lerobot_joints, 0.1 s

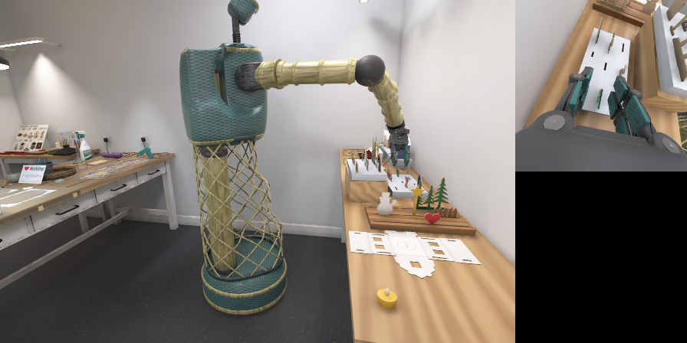R joints 90 51 58 87 75 103 160, 684 -545 104, -40 -62 -67, -84 54 1, 38. Torso joints 783. Base. Camera -343 -1543 434, 28 92 -27, 95 -31 -5
{"j1.pos": 90.1, "j2.pos": 51.1, "j3.pos": 58.1, "j4.pos": 86.9, "j5.pos": 75.3, "j6.pos": 103.4, "j7.pos": 160.4, "grip.pos": 34, "t1.pos": 782.6, "forward.pos": 0.0, "left.pos": 0.0, "turn_left.pos": 0.0}

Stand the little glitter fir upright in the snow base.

{"j1.pos": 89.8, "j2.pos": 51.1, "j3.pos": 58.0, "j4.pos": 87.1, "j5.pos": 75.1, "j6.pos": 103.2, "j7.pos": 160.9, "grip.pos": 34, "t1.pos": 782.5, "forward.pos": 0.0, "left.pos": 0.0, "turn_left.pos": 0.0}
